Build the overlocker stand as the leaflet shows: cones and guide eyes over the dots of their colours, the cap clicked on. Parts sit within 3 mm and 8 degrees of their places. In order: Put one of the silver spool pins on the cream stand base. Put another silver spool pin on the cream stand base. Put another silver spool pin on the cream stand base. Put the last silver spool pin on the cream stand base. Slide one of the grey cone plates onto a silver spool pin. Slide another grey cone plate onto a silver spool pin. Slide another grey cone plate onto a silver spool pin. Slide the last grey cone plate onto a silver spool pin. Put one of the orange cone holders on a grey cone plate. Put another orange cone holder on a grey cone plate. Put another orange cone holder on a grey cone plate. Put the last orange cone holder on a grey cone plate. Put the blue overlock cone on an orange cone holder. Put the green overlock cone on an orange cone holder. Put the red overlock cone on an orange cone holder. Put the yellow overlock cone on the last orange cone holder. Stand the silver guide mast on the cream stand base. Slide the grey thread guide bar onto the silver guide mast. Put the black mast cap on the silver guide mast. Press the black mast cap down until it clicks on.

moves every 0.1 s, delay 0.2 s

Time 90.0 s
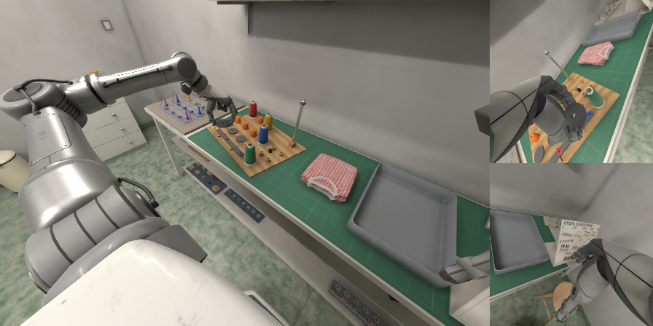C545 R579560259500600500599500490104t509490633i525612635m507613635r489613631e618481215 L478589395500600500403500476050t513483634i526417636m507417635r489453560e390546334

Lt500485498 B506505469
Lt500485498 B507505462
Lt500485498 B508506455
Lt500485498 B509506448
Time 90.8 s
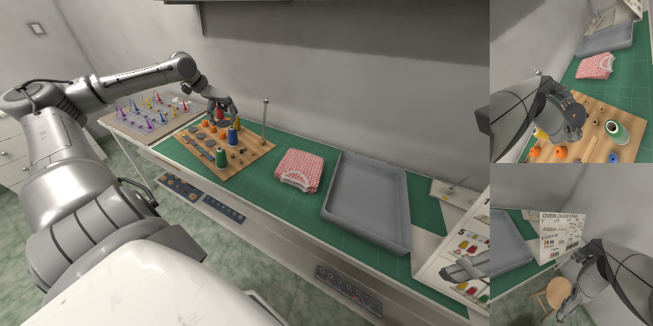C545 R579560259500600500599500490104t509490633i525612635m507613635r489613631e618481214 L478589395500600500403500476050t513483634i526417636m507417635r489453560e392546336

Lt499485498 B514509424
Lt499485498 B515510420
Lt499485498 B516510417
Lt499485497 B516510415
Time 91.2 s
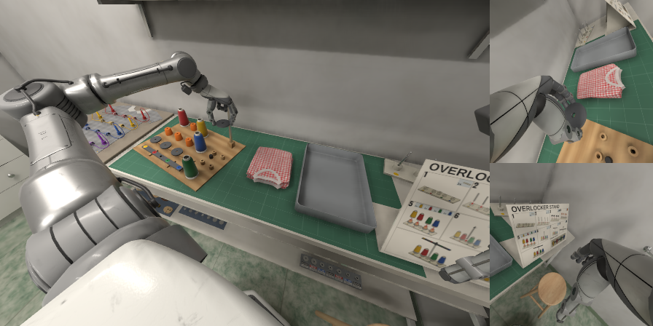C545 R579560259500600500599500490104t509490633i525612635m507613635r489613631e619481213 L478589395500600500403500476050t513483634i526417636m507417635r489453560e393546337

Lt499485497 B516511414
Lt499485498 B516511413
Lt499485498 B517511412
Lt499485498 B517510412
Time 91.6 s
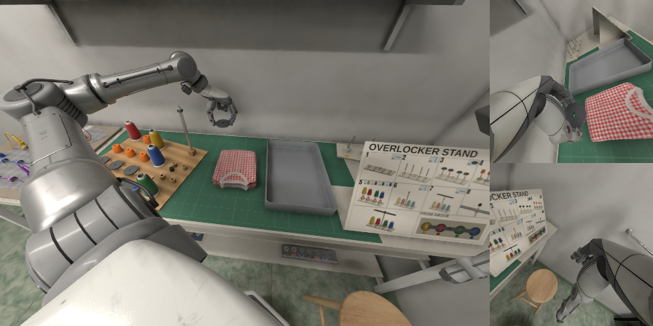C545 R579561259500600500599500490104t509490633i525612635m507613635r489613631e618481212 L478589395500600500403500476050t513483634i526417636m507417635r489453560e393546337

Lt499485498 B517511413
Lt499485498 B516510414
Lt499485498 B515510417
Lt499485498 B515510419
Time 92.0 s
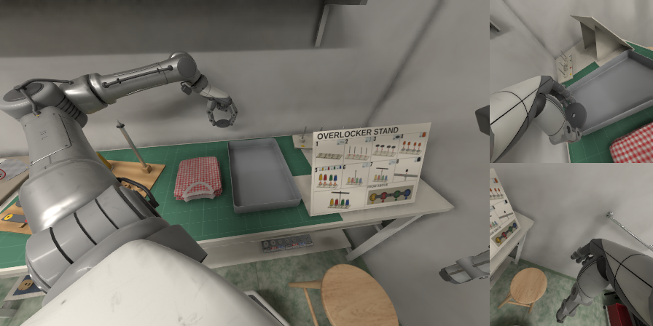C545 R579561259500600500599500490104t509490633i525612635m507613635r489613631e618481212 L478589395500600500403500476050t513483634i526417636m507418635r489453560e393546337

Lt499485498 B515510423
Lt499485498 B514509427
Lt499485498 B513508431
Lt499485498 B512508435
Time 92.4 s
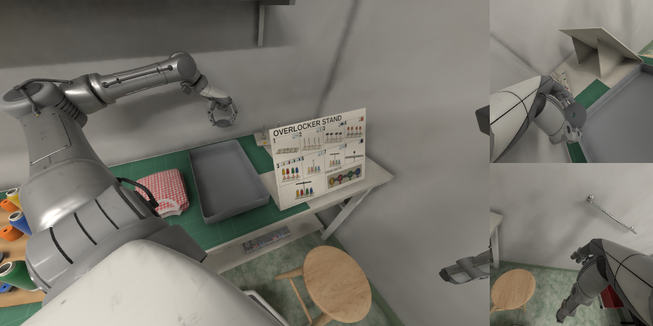C545 R579560259500600500599500490104t509490633i525612635m507613635r489613631e618481213 L478589395500600500403500476050t513483634i526417636m507418635r489453560e392546336

Lt499485498 B511508441
Lt499485498 B509507447
Lt499485498 B508506453
Lt499485498 B508505459
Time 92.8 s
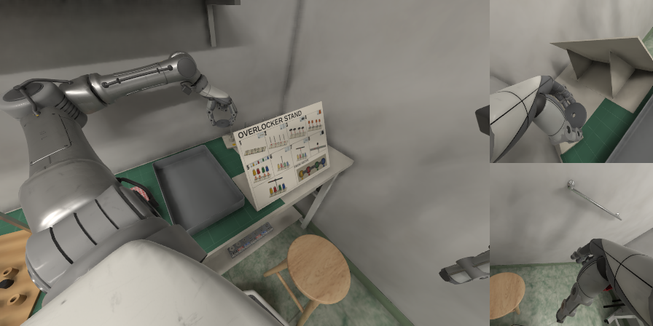C545 R579561259500600500599500490104t509490633i525612635m507613635r489613631e618481214 L478589395500600500403500476050t513483634i526417636m507418635r489453560e391546335

Lt499485498 B507504466
Lt498485498 B505503473
Lt498485498 B503503481
Lt498485498 B502502488
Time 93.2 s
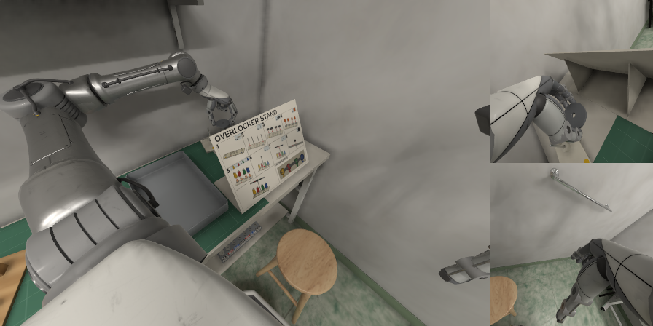C545 R579560259500600500599500490104t509490633i525612635m507613635r489613631e618481215 L478589395500600500403500476050t513483634i526417636m507418635r489453560e389546333

Lt498485498
Lt498485498
Lt498485498
Lt498485498
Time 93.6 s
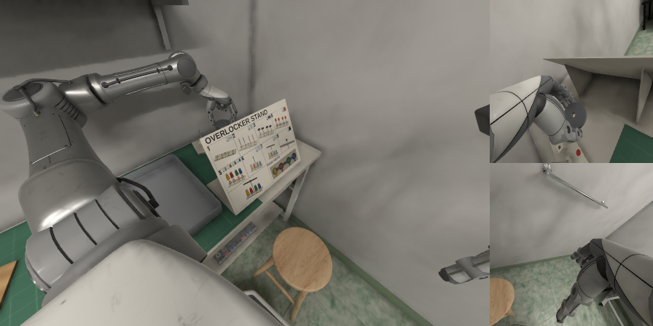C545 R579560259500600500599500490104t509490633i525612635m507613635r489613631e618481216 L478589395500600500403500476050t513483634i526417636m507418635r489453560e389546333

Lt498485498
Lt498485498
Lt498485498
Lt498485498
Lt498485498
Lt498485497
Lt498485497
L501496500t498485498
L502490504t498485498
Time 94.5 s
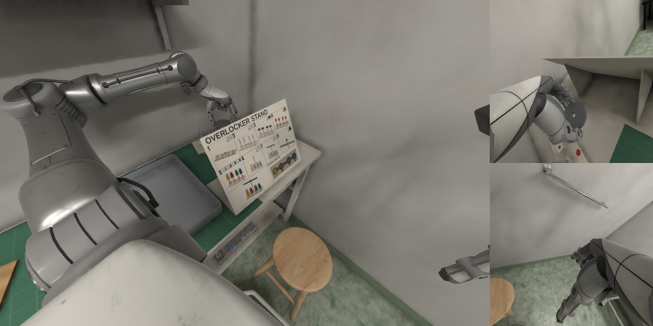C545 R579560259500600500599500490104t509490633i525612635m507613635r489613631e618481216 L478589395500600500403500476050t513483634i526417636m507418635r489453560e389546333

L506490513500497500500t498485498
L510496523500492500500t498485498
L513503533500487500500t498485498
L516508539501483500500t498485498
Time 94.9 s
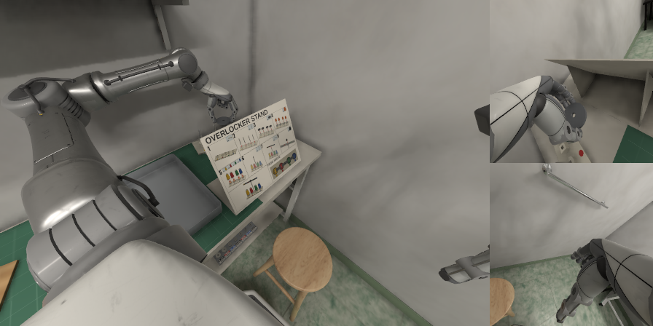C545 R579560259500600500599500490104t509490633i525612635m507613635r489613631e618481216 L480587399500600500404500473050t513483634i526417636m507418635r489453560e393548337

L518511543501481500500t498485498
L519512544501480500500t498485498
L519512544501480500500t498485498
L519512544502480500500t498485498
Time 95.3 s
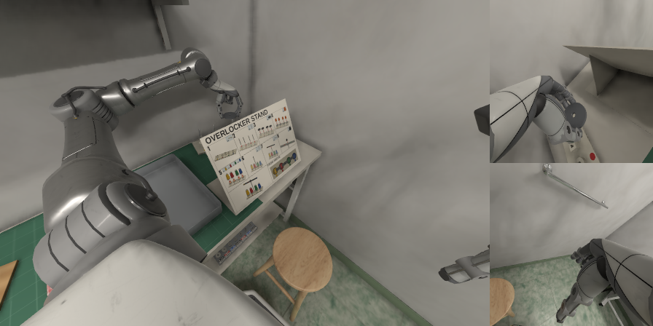C545 R579560259500600500599500490104t509490633i525612635m507613635r489613631e618481216 L487590416500600499413499451050t513483634i526417636m507418635r489453560e404558347

L518513544502480500500t498485498
L518515544502481500500t497485498
L518517543502481500500t497485498
L517519541502482500500t497485498
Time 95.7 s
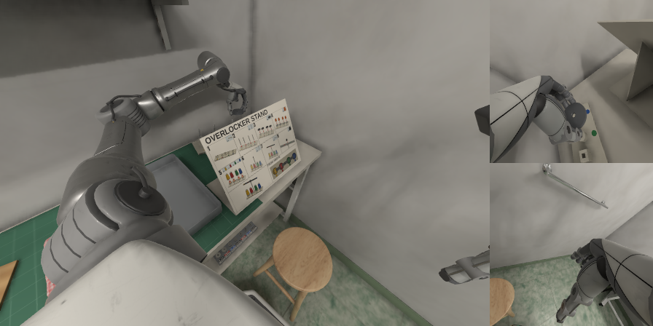C545 R579560259500600500599500490104t509490633i525612635m507613635r489613631e618481216 L494596435500600499430499429050t513483634i526417636m507418635r489453560e420566356

L514521533502486500500t497485497
L509522521t497485497
L503518509t497485497
L500510502t497485498
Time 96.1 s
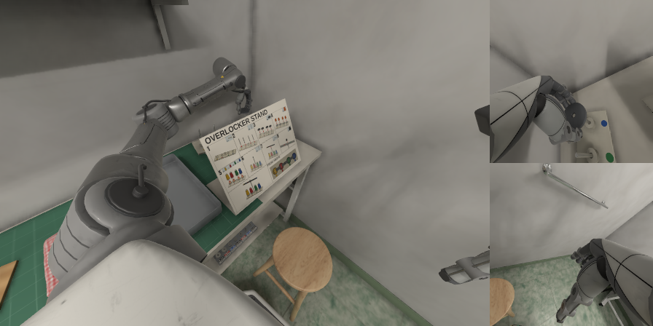C545 R579561259500600500599500490104t509490633i525612635m507613635r489613631e618481215 L500604451500600499446499416050t513483634i526417636m507418635r489453560e435571360

Lt497485498
Lt497485498
Lt497485498
Lt497485498
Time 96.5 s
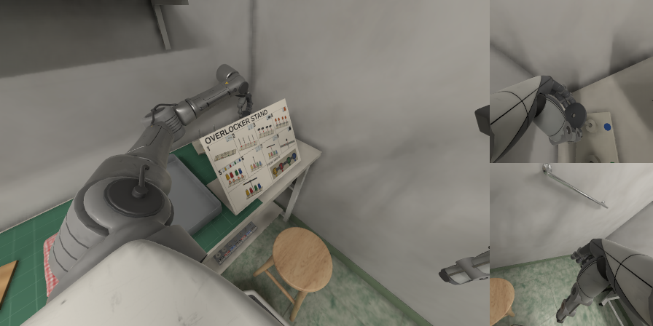C545 R579560259500600500599500490104t509490633i525612635m507613635r489613631e618481215 L501609452500600500447500415050t513483634i526417636m507418635r489453560e436573360

Lt497485498
L500499498t497485498
L500500498t497485498
L500502498t497485498
L501504498t497485498
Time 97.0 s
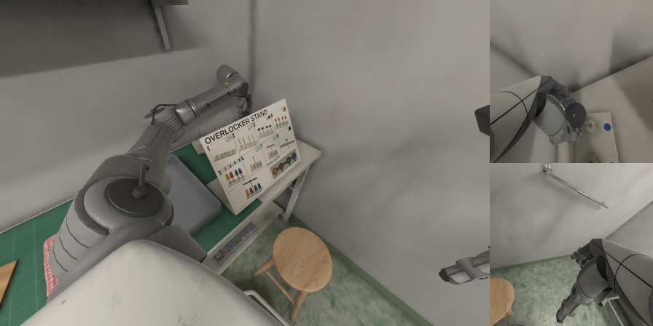C545 R579560259500600500599500490104t509490633i525612635m507613635r489613631e618481215 L501609452500600501447501415050t513483634i526417636m507418635r489453560e436573360

L501504498t497485498
L500504498t497485497
L500504498t497485497
L500504498t497485497
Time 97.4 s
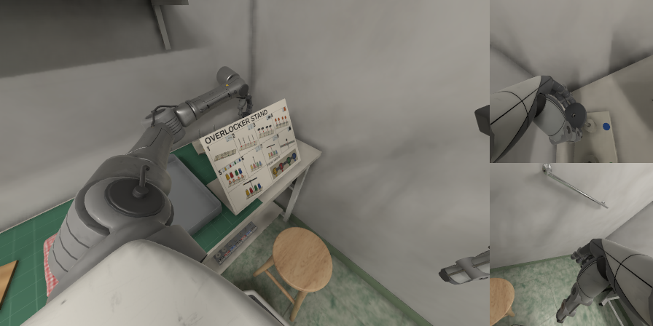C545 R579560259500600500599500490104t509490633i525612635m507613635r489613631e618481215 L501611452500600500447501415050t513483634i526417636m507418635r489453560e436574360

L500503498t497485498
Lt497485498
Lt497485498
Lt497485498i500507499
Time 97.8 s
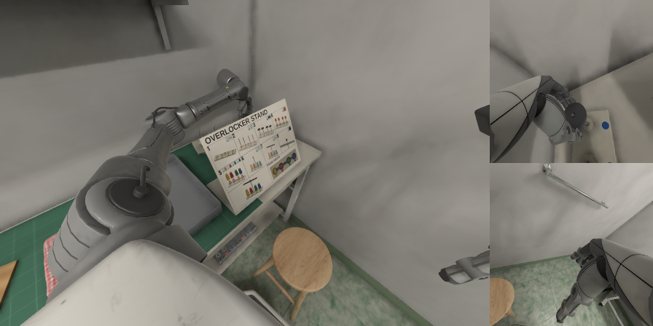C545 R579560259500600500599500490104t509490633i525612635m507613635r489613631e618481215 L501613452500600500447501415050t513483634i526417636m507418635r489453560e436575360

Lt497485498
Lt496485498
L500500499t496485498i499507499
L500504499t497485498
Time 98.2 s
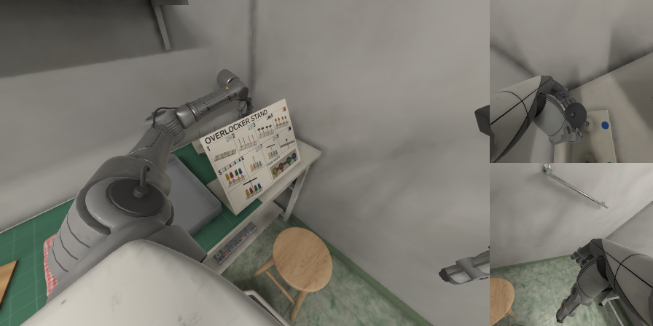C545 R579560259500600500599500490104t509490633i525612635m507613635r489613631e618481215 L501613452500600500447501415050t513483634i526417635m507418635r489453560e436575360

L500510498t497485498
L500518498t497485497
L500524498t497485497
L500526499t497485497
